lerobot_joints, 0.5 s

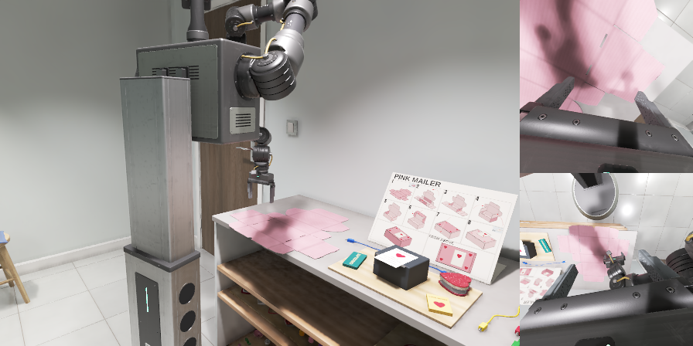R joints 132 -7 -86 111 -71 37 -143, 311 62 545, 0 0 -100, 0 100 0, 110. L joints 69 7 -102 73 -70 -15 155, 503 69 103, 0 0 -100, 0 100 0, 110. Torso joints 923. Base. Camera -691 -746 542, 80 55 -22, 57 -82 2
{"right_j1.pos": 131.8, "right_j2.pos": -6.9, "right_j3.pos": -85.7, "right_j4.pos": 111.5, "right_j5.pos": -70.6, "right_j6.pos": 37.3, "right_j7.pos": -143.3, "right_grip.pos": 100, "left_j1.pos": 69.4, "left_j2.pos": 6.6, "left_j3.pos": -101.7, "left_j4.pos": 72.8, "left_j5.pos": -70.2, "left_j6.pos": -15.4, "left_j7.pos": 155.4, "left_grip.pos": 100, "t1.pos": 923.4, "forward.pos": 0.0, "left.pos": 0.0, "turn_left.pos": 0.0}

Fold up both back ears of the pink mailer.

{"right_j1.pos": 128.6, "right_j2.pos": -4.5, "right_j3.pos": -90.6, "right_j4.pos": 117.5, "right_j5.pos": -66.6, "right_j6.pos": 31.9, "right_j7.pos": -126.7, "right_grip.pos": 60, "left_j1.pos": 67.9, "left_j2.pos": 5.9, "left_j3.pos": -102.7, "left_j4.pos": 69.7, "left_j5.pos": -68.2, "left_j6.pos": -15.4, "left_j7.pos": 153.2, "left_grip.pos": 60, "t1.pos": 922.3, "forward.pos": 0.2, "left.pos": 0.0, "turn_left.pos": 0.0}
